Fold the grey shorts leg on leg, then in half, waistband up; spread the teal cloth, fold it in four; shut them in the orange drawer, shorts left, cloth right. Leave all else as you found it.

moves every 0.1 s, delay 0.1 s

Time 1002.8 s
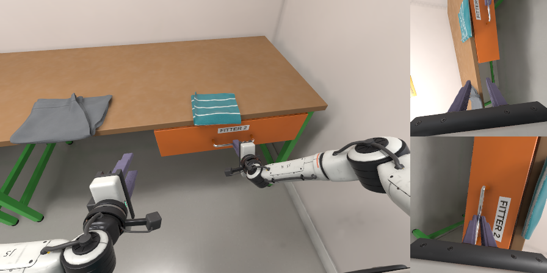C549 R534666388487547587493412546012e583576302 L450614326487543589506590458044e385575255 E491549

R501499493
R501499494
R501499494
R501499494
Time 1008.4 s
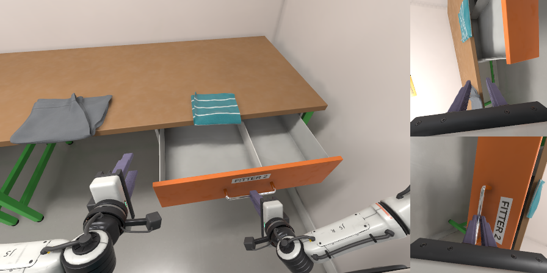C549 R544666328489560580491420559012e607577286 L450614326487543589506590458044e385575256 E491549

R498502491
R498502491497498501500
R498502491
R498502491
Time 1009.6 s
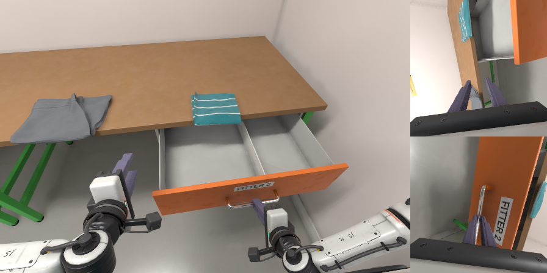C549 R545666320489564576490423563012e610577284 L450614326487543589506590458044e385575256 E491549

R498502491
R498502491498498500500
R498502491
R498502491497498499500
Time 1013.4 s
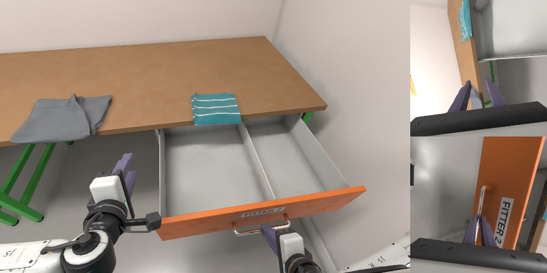C549 R549666298488575565487433574012e616576278 L450614326487543589506590458044e385575256 E491549

R500503490496499499500
R500503490496499499500
R500504490496499499500
R500504491496499499500
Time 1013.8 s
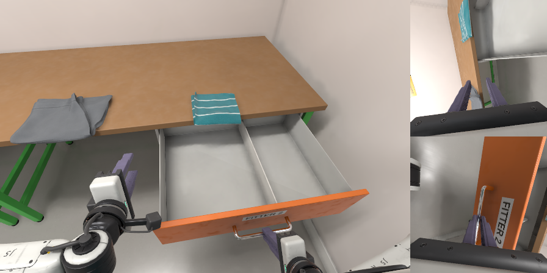C549 R549666296489577563487436575012e616576277 L450614326487543590506590458044e385575256 E491549

R500504490495499499500
R500504490495499499500
R500504490495499499500
R500504490495498499500
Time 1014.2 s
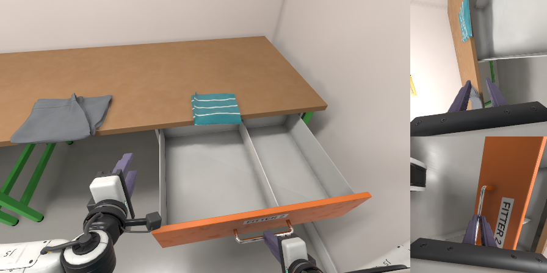C549 R550666293490579561487439578012e617575277 L450614326487543590506591458044e385575256 E491549

R500504490495498499500
R500504490495498499500
R500504490495498499500
R501504490495498499500
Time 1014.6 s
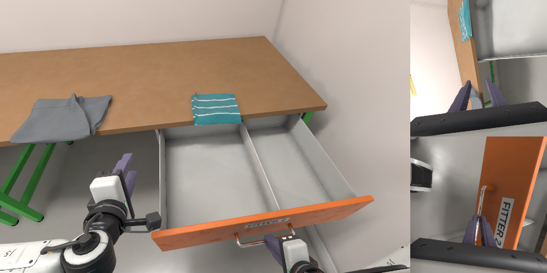C549 R550666290490582557486442580012e618574277 L450614326487543590506590458044e385575256 E491549

R501504490495498499500
R501504490495498499500
R501504490
R501504490496498499500
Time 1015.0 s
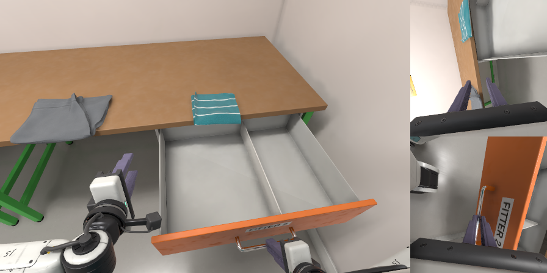C549 R550666288490584553486446583012e619573276 L450614326487543590506590458044e385575256 E491549

R501504490495499498500
R501504490494499498500
R501504491495498499500
R501504491496498499500
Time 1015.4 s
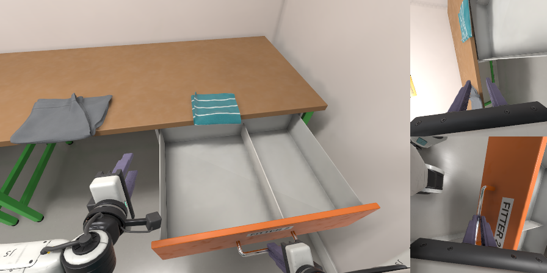C549 R551666284490587549485450585012e619573276 L450614326487543590506590458044e385575256 E491549

R502504491496499499500
R502504490495499499500
R502504490495499499500
R502504491496499499500
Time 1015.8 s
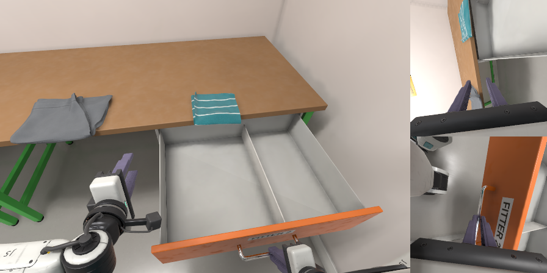C549 R551666282490589545485454587012e620572275 L450614326487543590506590458044e385575256 E491549

R501504492
hold
hold
hold
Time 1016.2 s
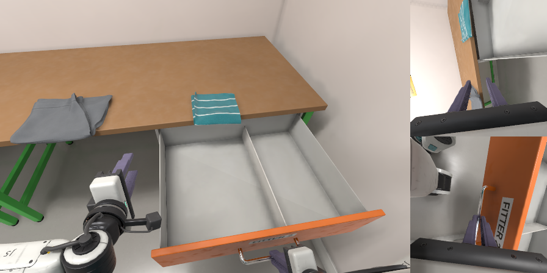C549 R552666280490589544485455588012e621572275 L450614326487543590506591458044e385575256 E491549

R500500500500500500500
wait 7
R500500500500500500509
hold
R500500500500500500510
hold
hold
hold
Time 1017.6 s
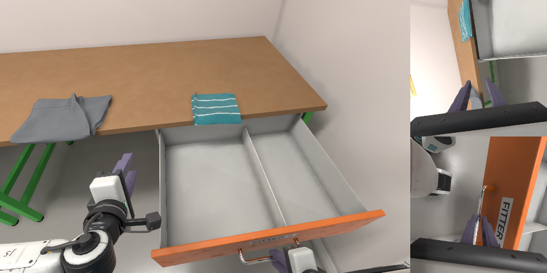C549 R552666280490589544485455588022e621572275 L450614326487543589506590458044e385575256 E491549

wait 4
R500500499499500499500
R500501499498499499500
hold
R501500500
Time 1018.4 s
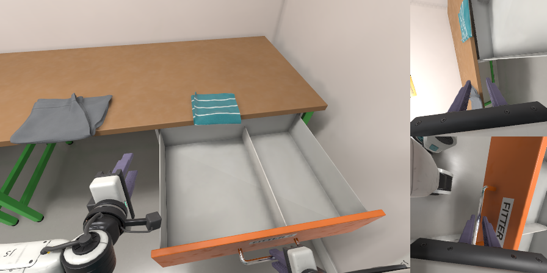C549 R552666279491590543485457589022e620571275 L450614326487543589506590458044e385575256 E491549

hold
hold
R500498498
R501495495e504499494
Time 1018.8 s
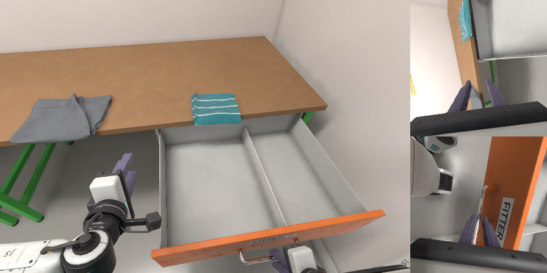C549 R552666279491590542484457589022e621571275 L450614326487543589506590458044e385575256 E491549

R502492493e507499490
R501489494e507498491
R501488495e506496493
R501489495
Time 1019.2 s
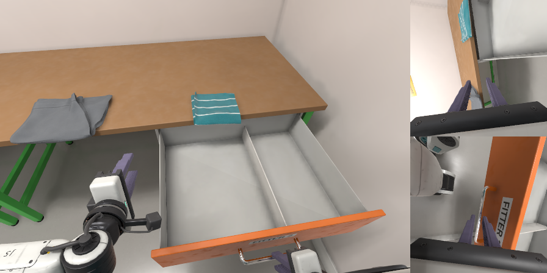C549 R552663277491590542484457589022e623570272 L450614326487543589506590458044e385575256 E491549

R501493496
R501497499
hold
hold
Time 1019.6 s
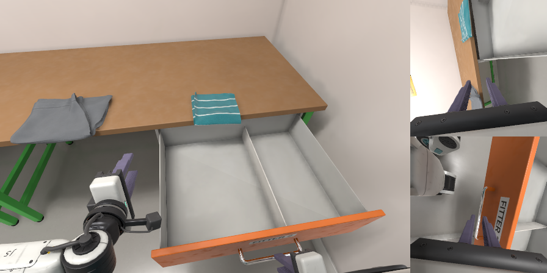C549 R553660275491590542484457589022e624569271 L450614326487543590506591458044e385575256 E491549

R499500500
R499500501
R499500502 B498500500
R499500505 B495500500
R499500506 B493500500
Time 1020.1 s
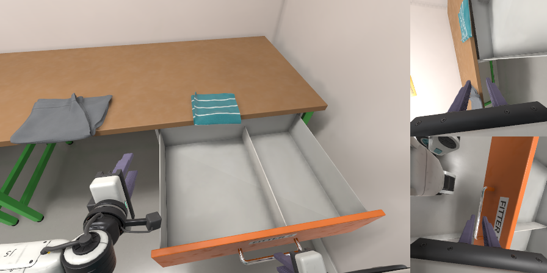C549 R553660276491590542484457589022e624569271 L450614326487543589506590458044e385575255 E491549

R499500508 B492500500
R499500510 B490500500
R499500512 B488500500
R498500513 B487500500
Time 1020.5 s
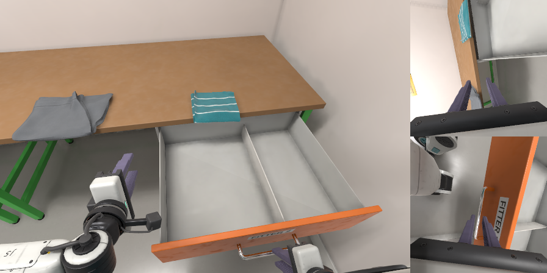C549 R552660279491590542484457589022e624568272 L450614326487543589506590458044e385575255 E491549

R498500514 B486500500
R498500516 B485500500
R498500516 B485500500
R497500516 B485500500
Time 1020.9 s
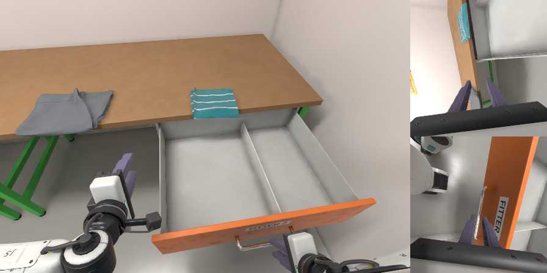C549 R551660286491590542484457589022e624567274 L450614326487543589506590458044e385575255 E491549

R497500516 B484500500
R497500516 B484500499
R498500515 B485500499
R498500515 B486500500
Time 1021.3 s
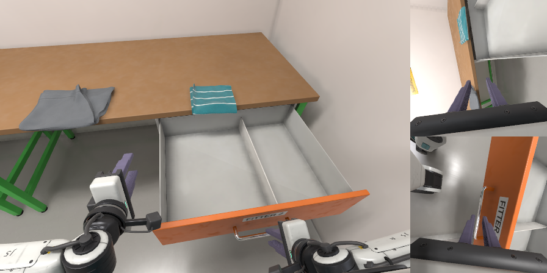C549 R550660292491590542484457589022e623566275 L450614326487543589506590458044e385575255 E491549

R498499515e497496508 B486500500
R498500512 B487500500
R498500511 B489500500
R498500510 B491500500
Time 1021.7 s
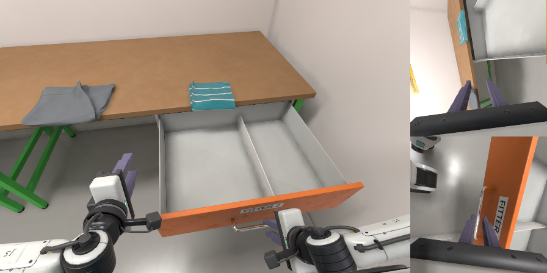C549 R549659299491590542484457589022e622564279 L450613326487543590506590458044e385575256 E491549

R499500508 B493500500
R500500505 B494500500
R500500503 B496500500
R500500502
